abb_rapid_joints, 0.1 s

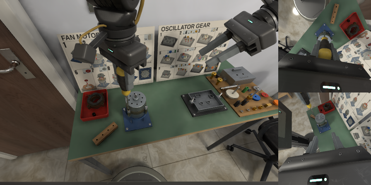R joints 120 59 -85 119 -58 43 88, 426 -200 316, 0 71 -71, 100 0 0, 46. L joints 138 9 -94 117 -68 43 159, 358 39 279, 0 0 -100, 71 71 0, 29. Torso joints 619. Base. Head 0 50. Camera 127 0 510, 64 0 -77, 0 -100 0
T_ROB_R: MoveAbsJ [120.2,59.2,-85.1,119.1,-58.0,43.4,88.0], vmax, fine, tool0;
T_ROB_R: g_MoveTo 45.8;
T_ROB_L: MoveAbsJ [138.2,9.4,-94.3,116.8,-68.3,43.4,159.2], vmax, fine, tool0;
T_ROB_L: g_MoveTo 29.0;
Set_torso [618.7];
Set_base [0.0,0.0,0.0];
Set_head [-0.1,50.0];

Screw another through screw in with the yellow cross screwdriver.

T_ROB_R: MoveAbsJ [120.2,59.1,-85.1,118.9,-58.0,43.4,87.9], vmax, fine, tool0;
T_ROB_L: MoveAbsJ [138.1,9.3,-94.8,117.1,-67.7,43.0,153.2], vmax, fine, tool0;
T_ROB_L: g_MoveTo 0.0;
